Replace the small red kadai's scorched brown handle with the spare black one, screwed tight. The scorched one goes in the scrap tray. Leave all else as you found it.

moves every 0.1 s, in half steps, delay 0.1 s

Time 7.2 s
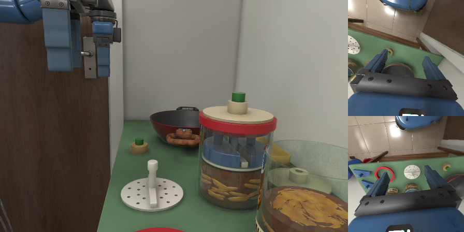C513 R459503346500600500478500597094e385470330 L451512429500600500478500597094e373469433

hold
B502500500
B506500501
B511500501
B517501501
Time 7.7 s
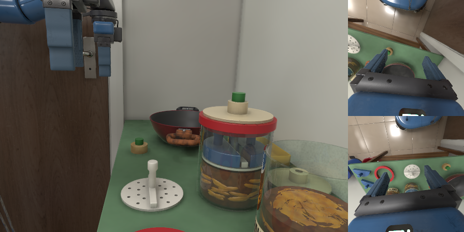C513 R461503346501600500478500597094e387470330 L453512429500600500478500597094e375469433

L504502501 B522501502
B527501503
B531501503
B533501503
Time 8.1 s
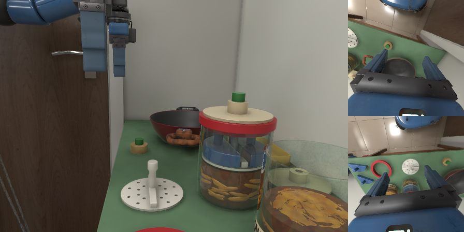C513 R471503350501600500477500597094e395470333 L462512433500600500477500597094e383469436

B535501504
B536501504
B536501503
B536501503
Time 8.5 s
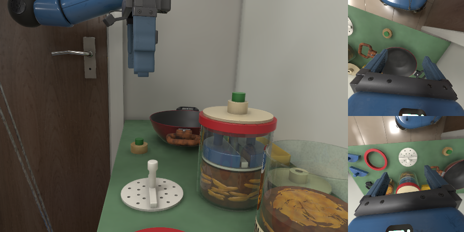C513 R487503355500600500476500597094e411470337 L477512438500600500476500597094e397469440

B535501503
B532501503
B529501503
B525501503
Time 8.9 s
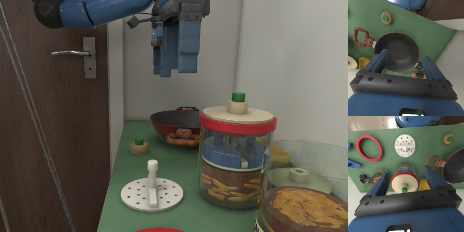C513 R502504360500600500475500597094e426470342 L491512443500600500475500597094e411469444

B521501502
B515501501
B510500501
hold
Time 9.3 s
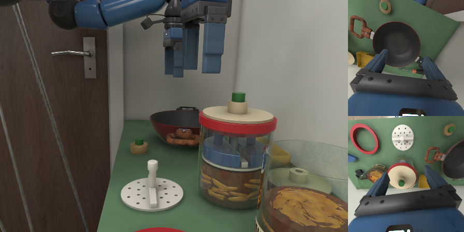C513 R511504364500600500474500597094e436470345 L500512446500600500474500597094e421469448

hold
hold
hold
hold
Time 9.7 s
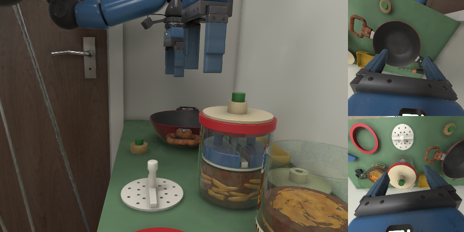C513 R510503363500600500474500597094e437470345 L499512446500600500474500597094e421469448

hold
R495502504500492500460 L503502492500508500500
R485500503500484500500 L503500482500516500500
R474500505500476500500 L503498470500524500500
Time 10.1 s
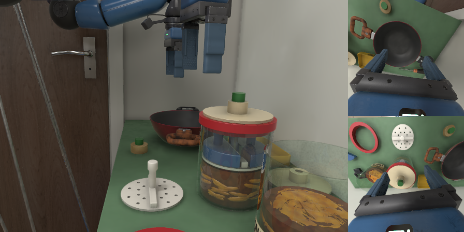C513 R509504364500600500470500595094e436470345 L500512445500600500478500598094e421469447

R465502509500470500500 L504498462500530500500
R464502510500466500500 L505500458500534500500
R464502510500464500500 L507500458500536500500
R464502510500462500500 L509500459500536500500
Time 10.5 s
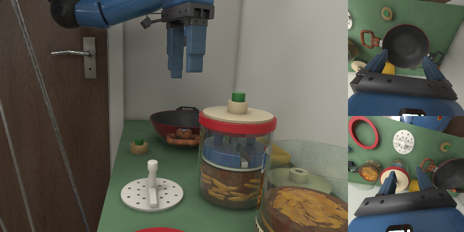C513 R502504365501600500449500586054e430470343 L501512436500600500502500600094e423468446

R463502509500464500500 L509500459500536500500
R463502509499464502500 L506502456499536502500
R464502510500464500500 L506500456499536502500
R463504512502464501500 L507500458498536499500
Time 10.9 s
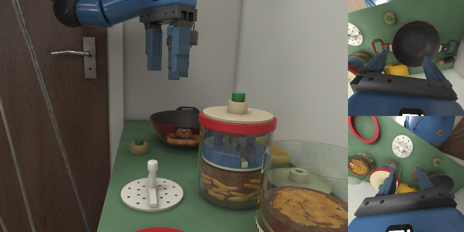C513 R493505368501600500424500566054e422470340 L503512426499600500533500594094e426467443

R461502511502464501500 L509500456498536499500
R463502509500464500500 L506500456500536500500
R464502510500464500500 L507500458500536500500
R464502510500464500500 L507500458500536500500
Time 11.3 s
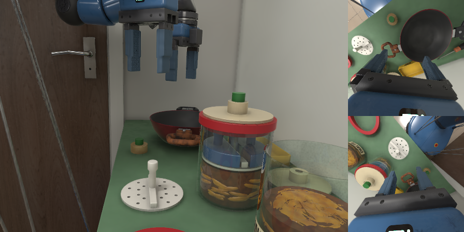C513 R485505370500600500409500542054e416469336 L505512416500600500558500582094e429466440

R464502510500464500500 L507500458500536500500
R465502509500464500500 L509500459498534499500
R468502508499468502500 L507500462498530499500
R474502508499476502500 L505498471500524500500
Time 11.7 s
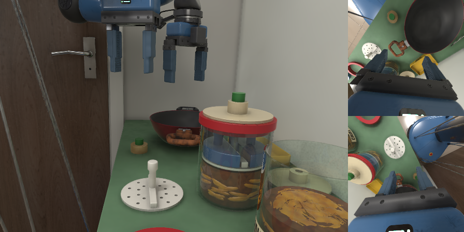C513 R478506372500600500402500519054e412468332 L506513408500600500575500566094e432465437

R484502505502484501500 L503498480500516500500
R493500502502492501500 L500500490500508500500
R497500500
R499500502500500500500
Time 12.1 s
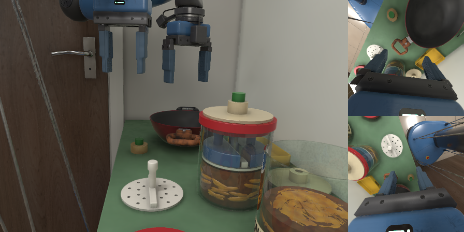C513 R475506373500600500400500509054e411467330 L507512404500600500582500558094e434464435

hold
hold
R498508499e498508499 L500508500e502508501
R498522499e498522499 L500522500e502522501
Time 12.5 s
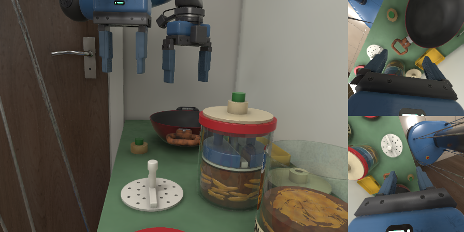C513 R475507373500600500400500509054e411467330 L507513405500600500582500558094e434465435

R500536500e500536500 L500536500e500536500
R502546501e498542499 L500546500e500542500
R502550501e498542499 L500552500e499542502
R500544500e498540499 L500546500e500540500
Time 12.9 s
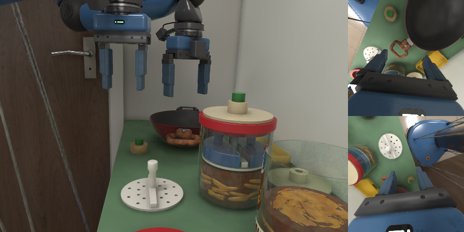C513 R475517373500600500400500509054e411476329 L507523405500600500582500558094e434474435

R500538500e498540499 L500538500e500540500
R500538500e498540499 L500538500e500540500
R500540500e498540499 L500540500e500540500
R500538500e500540500 L500538500e500540500
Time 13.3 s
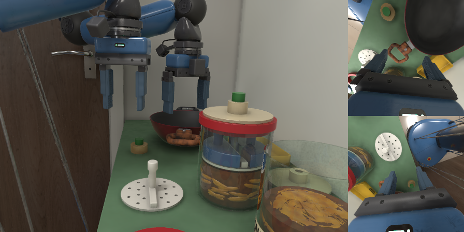C513 R475525373500600500400500509054e410483329 L507531405500600500582500558094e434480435

R500538500e500540500 L500538500e500540500
R500534500e500540500 L500534500e500540500
R500522500e502538501 L499522502e502536501
hold
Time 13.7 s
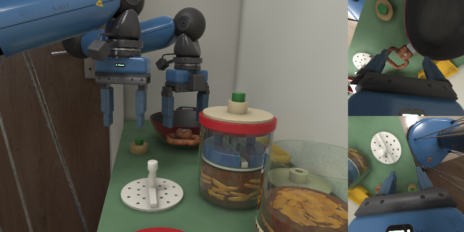C513 R475533373500600500400500509054e411493330 L507540405500600500582500558094e434491435

L500500500
hold
hold
hold
L500502500499526502460
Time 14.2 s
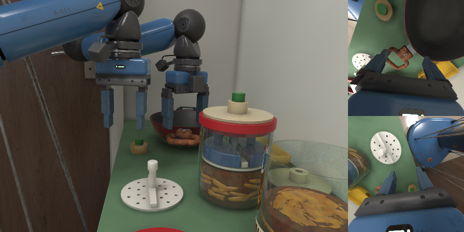C513 R475533373500600500400500509054e411494330 L507539405500600500582500558094e434491435

L500502500499556502460
L500502500500578500460
L498502499498592499460
L498502499498600499460
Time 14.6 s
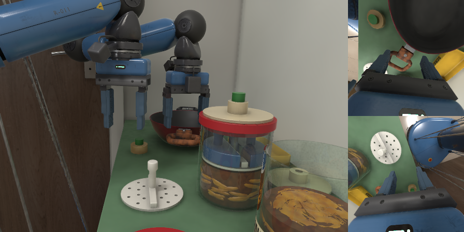C513 R475533373500600500400500509054e411494330 L507540405499600500597501525074e434491435

L500502500500602500460
L500502500500602500462
L498502499500602500500
L497502500500602500500
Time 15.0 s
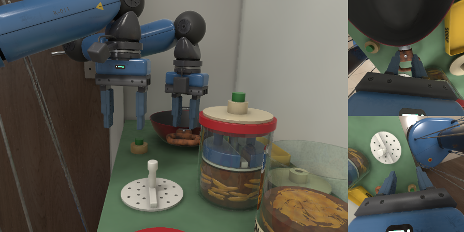C513 R475533373500600500400500509054e411494330 L507540405499600500587500450025e434491435

L499502502500602500500
L500502500498602499500
L500502500498598499500
L498502499500584500500
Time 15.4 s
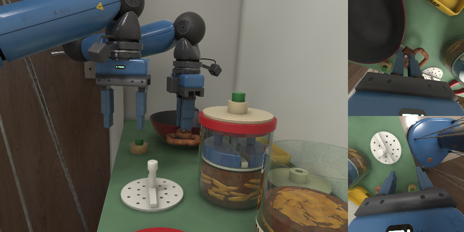C513 R475533373500600500400500509054e411494330 L506541404500600500517500402016e433492435

L498502499500564500500
L500502500500536500500
L500500500500512500500
hold
